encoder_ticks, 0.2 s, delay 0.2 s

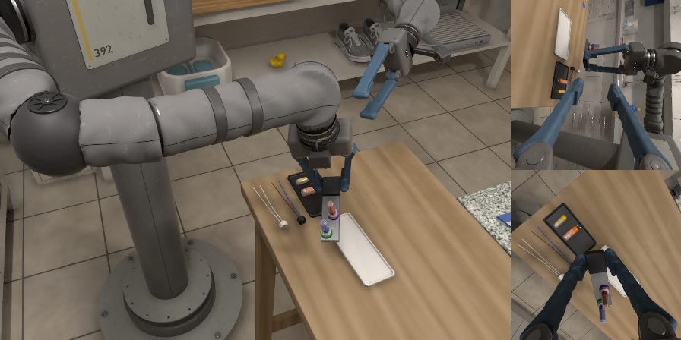R joints 89 3 -93 80 -108 80 -78, 510 173 104, 0 34 -94, 74 63 23, 31. L joints 34 92 -51 107 -32 62 -41, 447 324 183, 29 -90 -34, -19 -40 90, 44. Camera 869 -301 695, -56 45 -70, 63 78 0
3063,2081,986,2963,814,2953,1155,31,2433,3095,1464,3270,1681,2748,1582,44

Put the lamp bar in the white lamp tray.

3101,1966,910,2776,861,3043,849,21,2432,3095,1463,3271,1682,2748,1581,44
